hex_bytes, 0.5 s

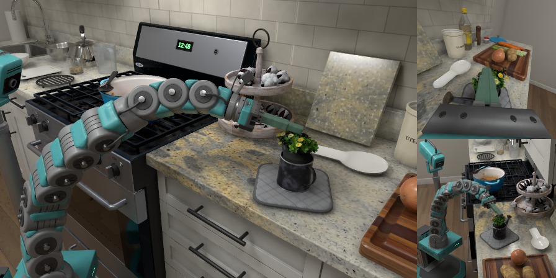R 210 332 710, 94 25 -23, -24 -1 -97, 0. Camera 1405, 0 45 89, 100 0 0

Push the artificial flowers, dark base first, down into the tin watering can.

6D080086E800800800FDB
